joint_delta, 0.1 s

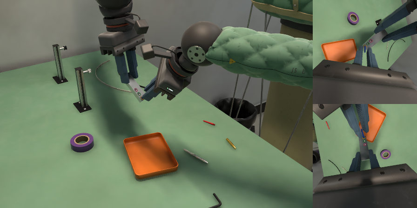R joints 89 35 -103 103 -88 69 -38, 748 -48 196, -4 16 -99, 97 26 0, 24. L joints 58 42 -73 110 76 -52 17, 736 17 171, 17 -64 -75, -72 -60 35, 13. Torso joints 790. Camera 1158 562 563, -54 -66 -53, -77 64 -1

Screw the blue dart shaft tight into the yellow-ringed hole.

R500500500500500500500476 L475495532500494481785500
